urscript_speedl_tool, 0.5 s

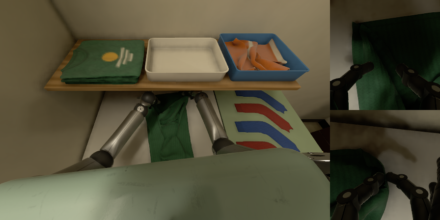R 176 709 576, -1 86 50, 98 -8 16, 0, tips 0 -9 146, 23 85 142, 0 8 148, -23 81 144. L -94 692 484, -3 87 50, 100 6 -4, 34, tips 0 27 145, 23 -102 129, 0 -25 146, -23 -102 129. Base. Head -6 59. Camera 1512, 0 86 52, 100 0 0

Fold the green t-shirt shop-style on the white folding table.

speedl(in_tool([0.000, 0.001, 0.000, 0.00, 0.00, 0.00]), a=5) # right
rq_move(255) # right
set_thumb([0.000, 0.000, 0.000]) # right
set_index([0.000, 0.000, 0.000]) # right
set_middle([0.000, 0.000, 0.000]) # right
set_ring([0.000, 0.000, 0.000]) # right
speedl(in_tool([0.008, 0.038, 0.017, 0.01, -0.06, 0.00]), a=5) # left
rq_move(186) # left
set_thumb([0.000, 0.000, 0.000]) # left
set_index([0.000, 0.000, 0.000]) # left
set_middle([0.000, 0.000, 0.000]) # left
set_ring([0.000, 0.000, 0.000]) # left
set_base([0.000, 0.000, 0.000])
set_head([0.00, 0.00])
